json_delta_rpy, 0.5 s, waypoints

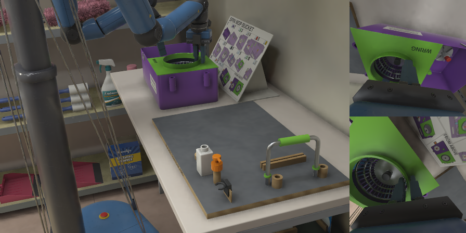R 529 -37 970, 0 1 -100, 65 -76 -1, 17. L 426 83 996, 19 -7 -98, 35 94 0, 0. Base. Camera -422 -1358 1487, 47 77 -43, 84 -55 -6

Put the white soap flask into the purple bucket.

{"right": {"position": {"x": -5.0, "y": -6.7, "z": 27.5}, "rotation": {"roll": 0.2, "pitch": -0.8, "yaw": 0.3}, "grip": 0.61}, "left": {"position": {"x": -7.6, "y": 69.4, "z": 5.9}, "rotation": {"roll": -1.0, "pitch": 2.7, "yaw": 11.4}}, "base": {"forward": -0.1, "left": 0.1, "turn_left": 0.0}}
